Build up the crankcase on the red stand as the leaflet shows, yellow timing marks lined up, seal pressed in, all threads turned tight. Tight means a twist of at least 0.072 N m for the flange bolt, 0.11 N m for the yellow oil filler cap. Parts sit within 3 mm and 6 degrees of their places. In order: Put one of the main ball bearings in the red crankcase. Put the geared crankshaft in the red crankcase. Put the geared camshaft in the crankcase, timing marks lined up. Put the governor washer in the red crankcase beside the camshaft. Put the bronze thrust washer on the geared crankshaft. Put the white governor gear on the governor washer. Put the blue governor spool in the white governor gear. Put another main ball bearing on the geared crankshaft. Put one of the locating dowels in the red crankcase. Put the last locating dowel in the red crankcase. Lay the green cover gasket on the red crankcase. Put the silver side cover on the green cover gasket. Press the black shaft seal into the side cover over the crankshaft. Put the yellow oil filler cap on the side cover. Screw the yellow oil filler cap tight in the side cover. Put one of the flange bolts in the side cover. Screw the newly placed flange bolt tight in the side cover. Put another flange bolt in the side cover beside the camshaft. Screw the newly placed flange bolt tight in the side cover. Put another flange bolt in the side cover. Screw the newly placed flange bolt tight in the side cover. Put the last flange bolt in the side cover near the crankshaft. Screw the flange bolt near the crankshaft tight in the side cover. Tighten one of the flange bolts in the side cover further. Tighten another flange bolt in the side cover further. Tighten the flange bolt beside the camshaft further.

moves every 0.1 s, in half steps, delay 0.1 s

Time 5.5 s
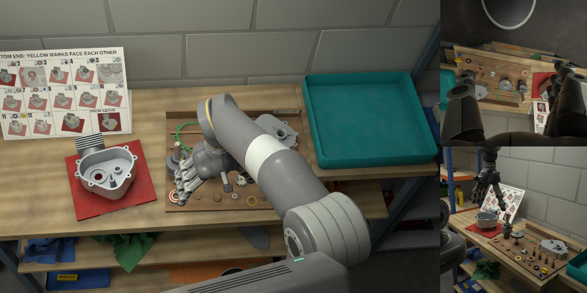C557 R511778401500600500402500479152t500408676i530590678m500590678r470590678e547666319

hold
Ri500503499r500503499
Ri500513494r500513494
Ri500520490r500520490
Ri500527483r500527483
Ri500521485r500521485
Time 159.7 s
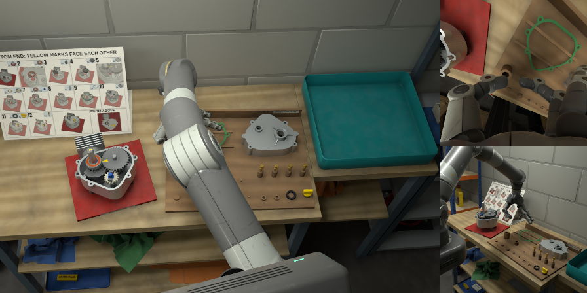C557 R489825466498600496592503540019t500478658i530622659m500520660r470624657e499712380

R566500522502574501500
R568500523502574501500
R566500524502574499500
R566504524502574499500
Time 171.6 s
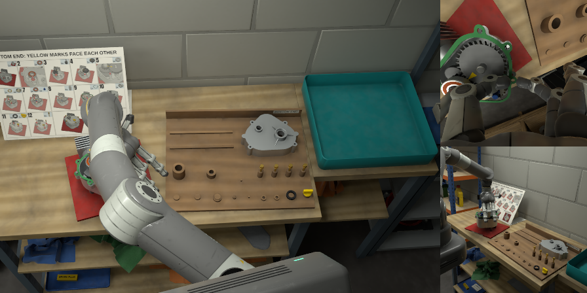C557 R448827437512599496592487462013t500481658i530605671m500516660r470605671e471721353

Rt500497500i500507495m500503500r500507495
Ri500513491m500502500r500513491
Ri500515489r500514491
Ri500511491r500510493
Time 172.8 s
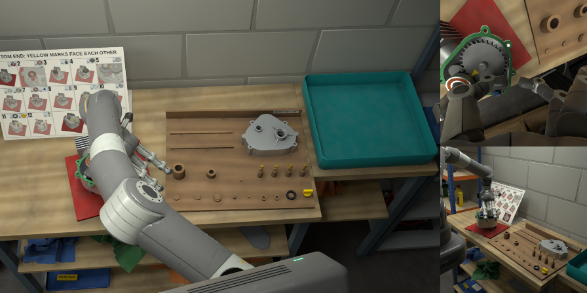C557 R448823436512599496592487462019t500478658i530625657m500520660r470624657e472719352

R502462501
R502466499
R502476501
R500490500
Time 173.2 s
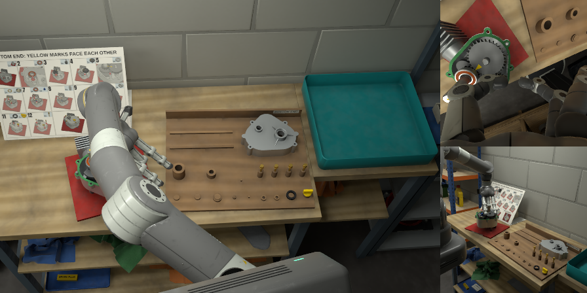C557 R448816436512599497592487462019t500478658i530625657m500520660r470624657e473715351

R500498500
hold
hold
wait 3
R500480500
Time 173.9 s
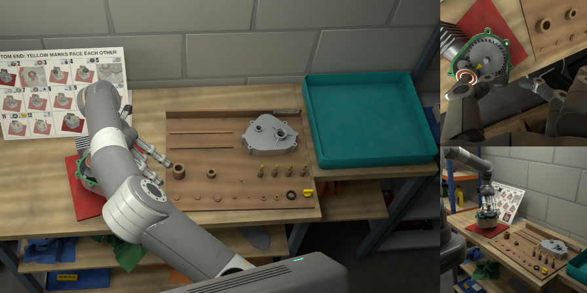C557 R448815436512599496592487462019t500478658i530625657m500520660r470624657e473715351

R502462501
R502448501e508482492
R501444498e506482491
R498452499
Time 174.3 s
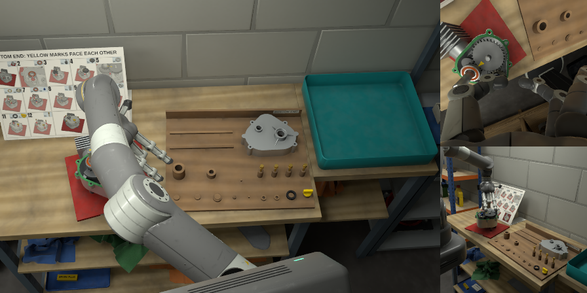C557 R449807436512599497592487462019t500478658i530625657m500520660r470624657e475711350

R500466500
R502482501
hold
hold
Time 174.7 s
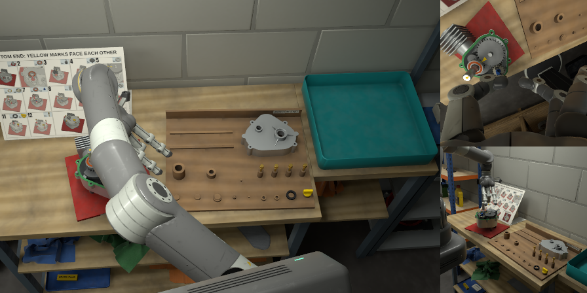C557 R449800436512599497592487462019t500478658i530625657m500520660r470624657e476710349

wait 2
Rt500500501m500501501
Rt500492508m500509507
Rt500473518m500530518
Rt500447520m500547519
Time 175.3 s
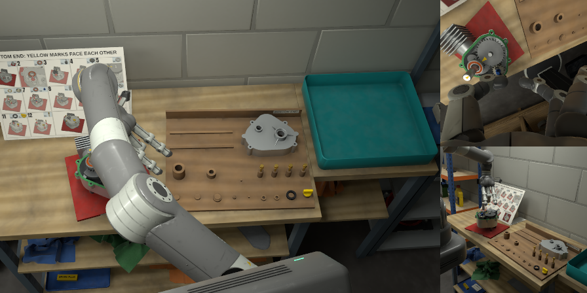C557 R449800436512599496592487462029t500473663i530625657m500526665r470624657e476710349

Rt500442510m500553509
Rt500459501m500536501
Rt500478496m500523497
Rt500489497
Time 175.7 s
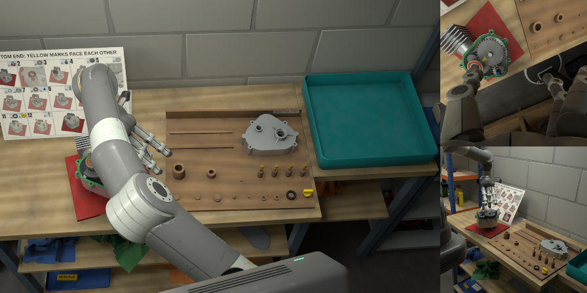C557 R449800436512599496592487462145t500415678i530625657m500583680r470624657e476710349

hold
R504500501500498500500t500502499m500496500
R519504507500486500500t500511500m500488500
R536510514499472502500
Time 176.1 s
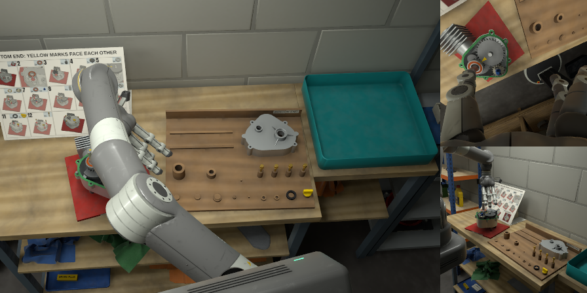C557 R449801437513599497592487464152t500411677i530625657m500587679r470624657e476709350

R552512520501462502500t500510499m500490499
R564514524501454502500t500508499m500490499
R568516525499450502500t500507500m500489500
R567516527499448502500t500506500m500488500
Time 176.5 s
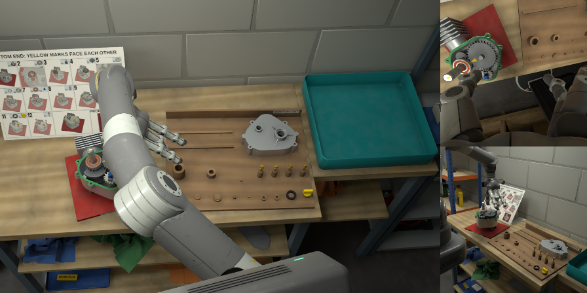C557 R461804441511599501599489495124t500424676i530625657m500571678r470624657e483703352

R569516527501448502500t500507499m500488500
R570516525501448502500t500507499m500488500
R570516525499450502500t500508499m500488500
R569516527499450502500t500508500m500488500
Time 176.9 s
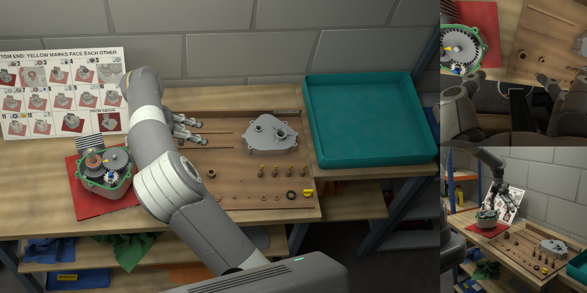C557 R476808447508600505593491535102t500431676i530625657m500557678r470624657e492697358

R569516527499448502500t500509500m500488500
R569516527499448502500t500510500m500488500
R567516527499450502500t500510500m500495500
R567518527498450499500t500510500m500495500
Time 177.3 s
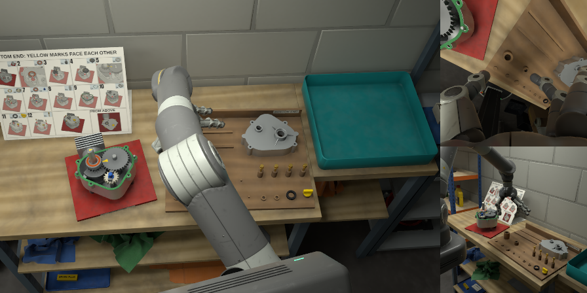C557 R491811454505600506572492569078t500441676i530625657m500542678r470624657e502694365

R570518525498448499500t500510500m500496500
R569516527499448502500t500512500
R569516527499450502500t500512500
R569516527498450501500t500502500i500499501m500494499r500498502
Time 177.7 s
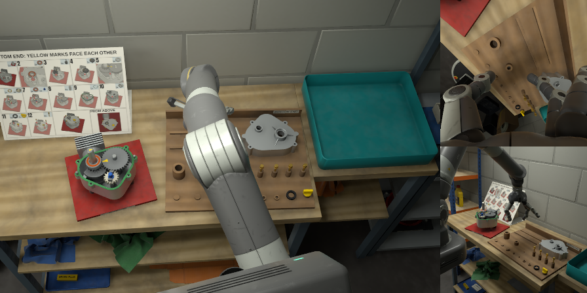C557 R507816460502600506539493592062t500453676i530625657m500538678r470624657e514694373

R567516527498448501500t500502500i500499500m500499500r500501500
R567516527498448499500t500502500m500498500r500500501
R569518527498450499500t500505499i500498502m500496499r500495504
R567518527500450500500t500501500i500504497m500501500r500499500
